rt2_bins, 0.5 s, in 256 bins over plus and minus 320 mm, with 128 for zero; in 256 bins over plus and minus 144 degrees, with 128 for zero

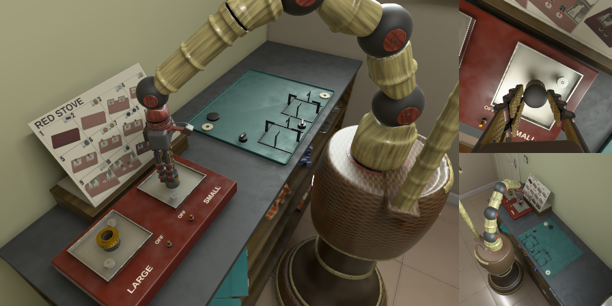R 643 236 133, 0 0 -100, 26 -97 0, 45. Base. Camera 245 816 816, 24 -70 -67, -95 -31 -2

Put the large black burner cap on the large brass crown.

0 128 128 128 128 128 128 144 128 128 128
